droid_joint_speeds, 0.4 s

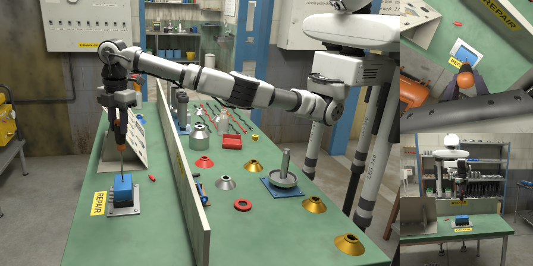R joints -15 104 86 39 84 104 113, 915 -62 259, 0 0 -100, -66 75 0, 31. Torso joints 679. Base. Camera 952 825 608, -29 -88 -38, -95 30 3

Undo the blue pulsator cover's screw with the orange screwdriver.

[-0.02, -0.02, 0.00, 0.04, 0.00, -0.02, 0.06, 0.81, 0.000, 0.000, 0.000, 0.000]
